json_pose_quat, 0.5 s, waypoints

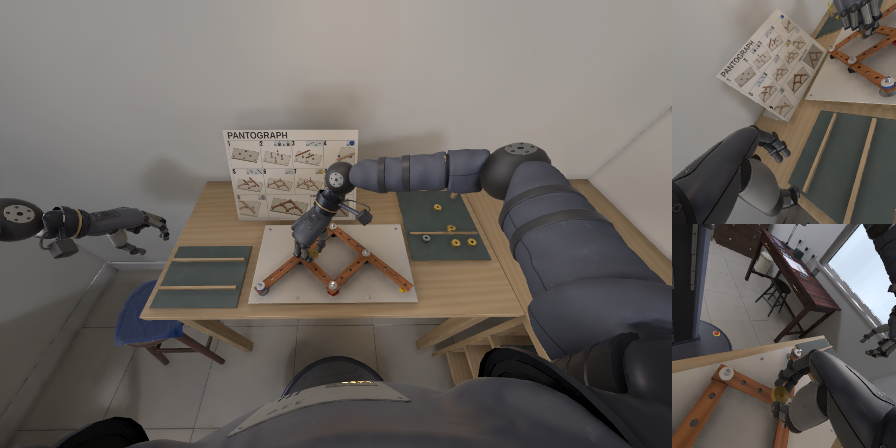R 435 3 109, 0 0 -100, -50 87 0, 17, tips 15 31 124, 24 63 125, 6 63 125, -10 42 56, -22 42 51. L 502 413 151, 0 0 -100, -74 68 0, 41, tips 15 -19 124, 24 -75 125, 6 -75 125, -10 -40 65, -21 -39 59. Base. Head -9 53. Camera 124 -11 640, 60 -9 -80, -15 -99 0
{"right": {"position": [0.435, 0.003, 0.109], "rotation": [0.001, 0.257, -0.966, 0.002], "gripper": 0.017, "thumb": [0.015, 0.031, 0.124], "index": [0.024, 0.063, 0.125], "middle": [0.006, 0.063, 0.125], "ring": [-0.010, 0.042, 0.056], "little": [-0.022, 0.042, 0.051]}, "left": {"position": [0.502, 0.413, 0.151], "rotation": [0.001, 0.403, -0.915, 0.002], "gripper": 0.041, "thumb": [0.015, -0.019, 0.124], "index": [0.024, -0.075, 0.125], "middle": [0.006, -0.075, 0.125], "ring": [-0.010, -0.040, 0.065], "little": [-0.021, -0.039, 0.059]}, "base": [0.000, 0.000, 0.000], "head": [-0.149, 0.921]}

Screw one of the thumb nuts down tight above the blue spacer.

{"right": {"position": [0.402, 0.119, 0.114], "rotation": [0.000, 0.417, -0.909, 0.000], "gripper": 0.002, "thumb": [0.018, 0.054, 0.114], "index": [0.022, 0.050, 0.121], "middle": [0.005, 0.050, 0.119], "ring": [-0.011, 0.042, 0.056], "little": [-0.022, 0.041, 0.051]}, "left": {"position": [0.502, 0.412, 0.151], "rotation": [0.000, 0.400, -0.917, 0.000]}, "base": [0.000, 0.000, 0.001]}
